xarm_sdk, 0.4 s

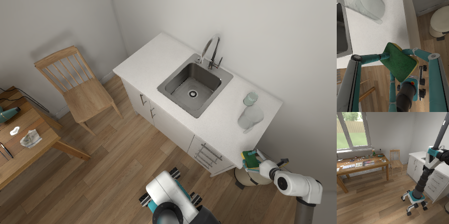R 479 -103 1040, 29 43 -86, -49 -71 -52, 42, tips 0 -16 199, 30 17 199, -28 15 199. Base. Camera 18 39 1966, 29 35 -89, 77 -64 0
arm.set_servo_cartesian([478.9, -102.8, 1040.3, -148.9, 0.1, -34.5])
arm.set_gripper_position(205)
arm.move_thumb(0.0, -16.2, 198.7)
arm.move_index(29.7, 16.6, 199.3)
arm.move_middle(-28.2, 15.4, 199.0)
base.move(0.0, 0.0, 0.0)

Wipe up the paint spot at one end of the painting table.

arm.set_servo_cartesian([479.3, -104.1, 1040.3, -149.0, 0.0, -34.6])
arm.set_gripper_position(135)
arm.move_thumb(0.0, -13.3, 198.0)
arm.move_index(22.4, 13.5, 198.1)
arm.move_middle(-20.8, 12.0, 197.4)
base.move(0.0, 1.1, 0.1)
